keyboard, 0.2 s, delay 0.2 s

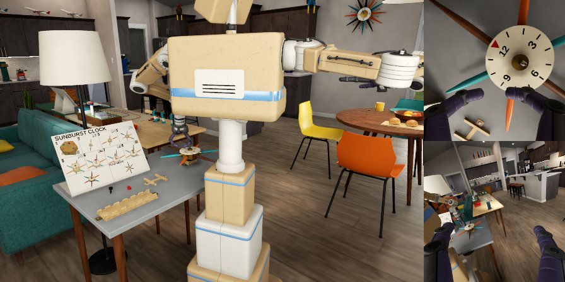R 577 143 1171, -55 14 82, 82 27 50, 126, tips 0 -74 146, 0 74 147. L -190 527 1516, -4 99 10, 99 5 -11, 30, tips 0 24 130, 0 -23 131. Base. Camera 637, -1 31 95, 100 2 0

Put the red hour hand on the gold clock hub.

L> a38 f8 s32 i4 q12 j1
